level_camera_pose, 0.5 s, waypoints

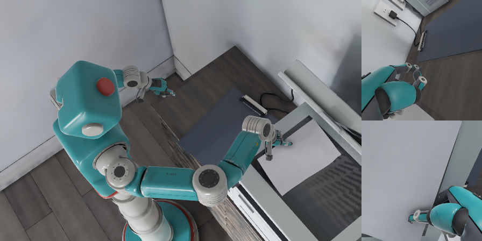R 173 1202 504, 90 43 -5, -40 87 30, 0, tips 10 28 83, 11 36 83, 4 30 42, -7 28 37, -14 27 34. L -223 1398 799, 6 100 1, -99 6 -11, 0, tips 22 -51 62, 19 -72 80, 3 -26 42, -7 -25 39, -14 -25 36. Camera 1523, -10 89 44, 99 11 0
R543800376590543495460587530000t500500500i500500500m500500500r500500500l500500500 L444849450506600501401506489000t500500500i500500500m500500500r500500500l500500500

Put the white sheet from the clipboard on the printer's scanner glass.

R542806378588547494458584533000t502520492i503481491l501499500 Li500500501l501500501
